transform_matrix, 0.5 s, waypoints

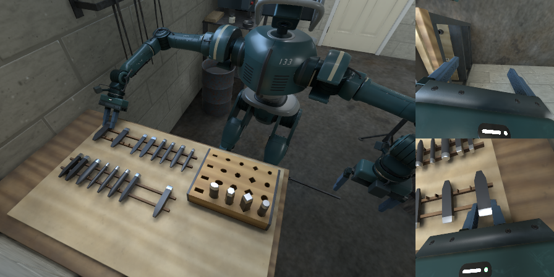R 526 -511 34, 69 13 -71, 19 -98 0, 27. L 379 420 114, 0 0 -100, 0 100 0, 110. Base. Camera 852 190 664, -58 -35 -74, -53 85 1
right matrix: 0.695 0.188 0.694 0.526 0.133 -0.982 0.133 -0.511 0.706 0.000 -0.708 0.034; gripper: 0.027
left matrix: -1.000 -0.001 -0.001 0.379 -0.001 1.000 0.000 0.420 0.001 0.000 -1.000 0.114; gripper: 0.110
base: 0.000 0.000 0.000

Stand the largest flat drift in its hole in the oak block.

right matrix: 0.642 0.328 0.694 0.530 0.332 -0.934 0.134 -0.478 0.692 0.144 -0.708 0.088; gripper: 0.000
left matrix: -1.000 0.000 0.000 0.378 0.000 1.000 -0.001 0.420 0.000 -0.001 -1.000 0.114
